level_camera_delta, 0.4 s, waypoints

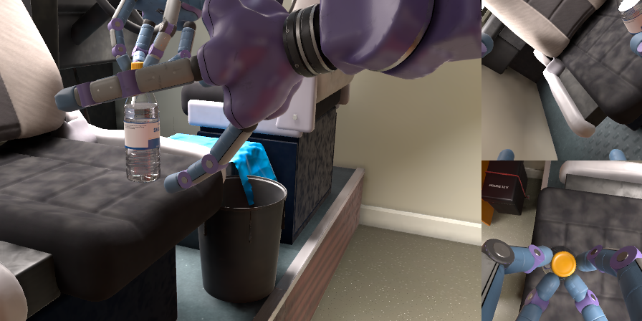R -162 96 835, -21 82 -53, -52 36 77, 27, tips 0 -28 179, 27 9 178, 0 18 175, -17 -1 174. L -95 83 535, -82 29 49, 52 2 85, 195, tips 0 110 179, 110 0 179, 0 -110 179, -110 0 179. Camera 713, 0 30 95, 100 -1 0

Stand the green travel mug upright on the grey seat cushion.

R501498502500500500583t500461499i542492500m500548504r451501505 L500500500
